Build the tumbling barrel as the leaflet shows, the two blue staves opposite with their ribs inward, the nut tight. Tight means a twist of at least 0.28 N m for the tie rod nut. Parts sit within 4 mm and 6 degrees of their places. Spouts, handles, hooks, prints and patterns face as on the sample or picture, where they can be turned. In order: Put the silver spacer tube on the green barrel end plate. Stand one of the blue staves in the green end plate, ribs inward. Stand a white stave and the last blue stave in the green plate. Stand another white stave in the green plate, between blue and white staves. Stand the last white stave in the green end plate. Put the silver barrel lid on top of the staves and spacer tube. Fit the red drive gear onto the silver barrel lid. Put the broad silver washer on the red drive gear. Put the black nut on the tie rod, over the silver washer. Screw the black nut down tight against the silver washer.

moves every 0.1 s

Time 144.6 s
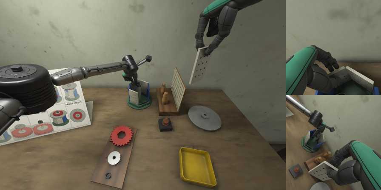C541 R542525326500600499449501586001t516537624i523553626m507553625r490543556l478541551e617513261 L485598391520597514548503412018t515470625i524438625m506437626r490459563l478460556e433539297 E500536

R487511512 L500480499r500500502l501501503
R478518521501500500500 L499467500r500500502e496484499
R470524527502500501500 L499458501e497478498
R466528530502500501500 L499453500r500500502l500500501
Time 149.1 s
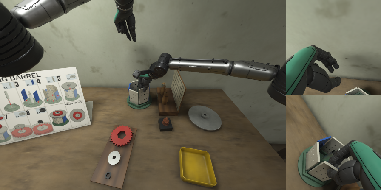C541 R499591365495600504450494586001t516537624i524553626m507553625r490543556l478541551e584530295 L485533391521597514548503412018t515470625i524437625m506437626r490459566l479461559e441511294 E500536

hold
R499501501
R499503501
R499504500
R500504500
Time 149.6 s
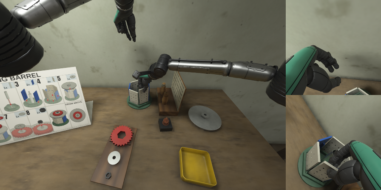C541 R499592365495600504450494586001t516537624i524553626m507553625r490543556l478541551e583531295 L485533391521597514548503412018t515470625i524437625m506437626r490459566l479461559e441511294 E500536

R500504500
R500505500
R500505500
R500504500
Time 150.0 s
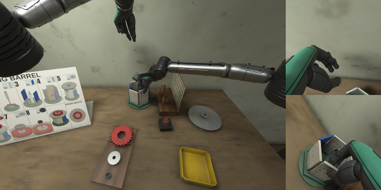C541 R499595365495600504450494586001t516537624i524553626m507553625r490543556l478541551e583532295 L485533391521597514548503412018t515470625i524437625m506437626r490459566l479461559e441511294 E500536

R500504500
R500504499
R500504499
R500504500
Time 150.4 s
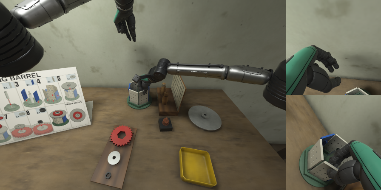C541 R499596365495600504450494586001t516537624i524553626m507553625r490543556l478541551e583533295 L485533391521597514548503412018t515470625i524437625m506437626r490459566l479461559e441511294 E500536

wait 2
R500500499
hold
Rt500509497i499495498m499495497
Rt500503499i500498499m500498499
Rt500499500i500501500m500501500
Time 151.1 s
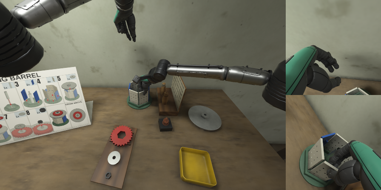C541 R499597365495600504450494586004t515536624i524555626m507555626r490543556l478541551e583533296 L485533391521597514548503412018t515470625i524437625m506437626r490459566l479461559e441511294 E500536

Rt500499500i500501500m500501500
Rt500498500i500502500m500502500
Rt500498500i500503500m500503500
R500500500t500494500i500507500m500507500r500499501l500499501
Rt500495500i500507500m500507500r500500503
Rt500498500r500498506l501498505
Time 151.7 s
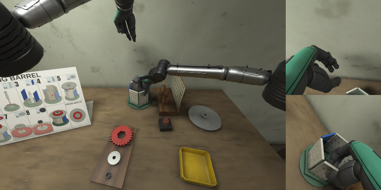C541 R499597365495600504450494586015t515531624i524561626m507561625r490542557l478541552e583533296 L485533391521597514548503412018t515470625i524437625m506437626r490459566l479461559e441511294 E500536

Rr500499503l501499504
R500497500r500497504
R500484500r500499505l500500502
R500469500e502485498
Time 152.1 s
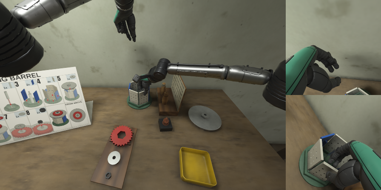C541 R499595365495600504450494586017t515531624i524563626m507563625r490540563l478539556e583532295 L485533391521597514548502412018t515470625i524437625m506437626r490459566l479461559e441511294 E500536

R500456499r500500502l500500502e502479497
R503450498r500500501e503478496
R513452495499502499500l501500502e510479492
R526458492499504499500e520482487
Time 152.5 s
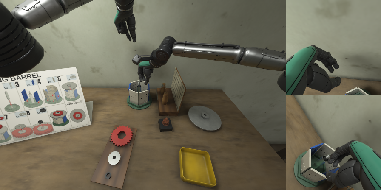C541 R501575365496600504451494587017t515531624i524563626m507563625r490540566l478539558e586523293 L485533391521597514548502412018t515470625i524437625m506437626r490459566l479461559e441511294 E500536

R538467489499506500500e529487481
R546477486499507500500l500500501e533493478
R550486485499507499500e534496475
R551494485499508499500e533499473
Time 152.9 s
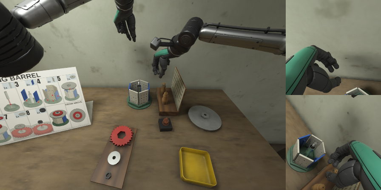C541 R517564360496600504459495591017t515531624i524563626m507563625r490540566l479539559e600519284 L485533391521597514548502412018t515470625i524437625m506437626r490459566l479461559e441511294 E500536

R552497485499508499500
R552499484498508499500
R552500485498508499500
R552501485498508499500
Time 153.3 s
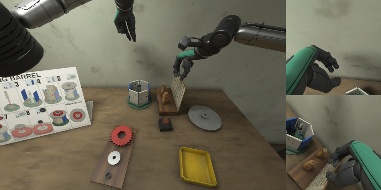C541 R543563353498600503471497596017t515531624i524563626m507563625r490540566l478539560e614522271 L485533391521597514548502412018t515470625i524437625m506437626r490459566l479461559e441511294 E500536

R552503485499508499500
R551506485499508499500
R547516486498507499500
R542527487498506499500
